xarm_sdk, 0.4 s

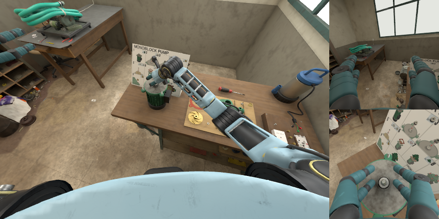R 621 17 225, 55 37 -75, 56 -83 0, 38, tips 19 -27 131, 19 27 131, -19 28 131, -19 -29 131. L 477 426 528, 100 4 -7, 3 -99 -14, 112, tips 19 66 131, 19 -66 131, -19 -66 131, -19 66 131. Base. Camera 122 -3 674, 53 -4 -84, -8 -100 0
right.set_servo_cartesian([621.3, 17.4, 224.7, 179.8, -41.5, 34.1])
right.set_gripper_position(289)
right.move_thumb(18.6, -27.1, 130.8)
right.move_index(18.6, 27.2, 131.0)
right.move_middle(-18.6, 27.9, 131.1)
right.move_ring(-18.6, -28.7, 130.9)
left.set_servo_cartesian([476.7, 426.2, 527.7, -117.3, -81.0, -60.6])
left.set_gripper_position(850)
left.move_thumb(18.6, 66.1, 131.0)
left.move_index(18.6, -66.1, 131.0)
left.move_middle(-18.6, -66.1, 131.0)
left.move_ring(-18.6, 66.1, 131.0)
base.move(0.0, 0.0, 0.0)

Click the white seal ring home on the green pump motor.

right.set_servo_cartesian([621.7, 17.6, 217.6, 179.8, -41.5, 34.1])
right.set_gripper_position(276)
right.move_thumb(18.6, -26.1, 130.8)
right.move_index(18.6, 26.8, 131.0)
right.move_middle(-18.6, 26.7, 131.3)
right.move_ring(-18.6, -26.2, 130.9)
left.set_servo_cartesian([477.0, 426.2, 527.4, -117.1, -81.0, -60.8])
left.move_index(18.6, -66.2, 131.0)
left.move_middle(-18.6, -66.2, 131.0)
base.move(0.1, 0.0, 0.0)
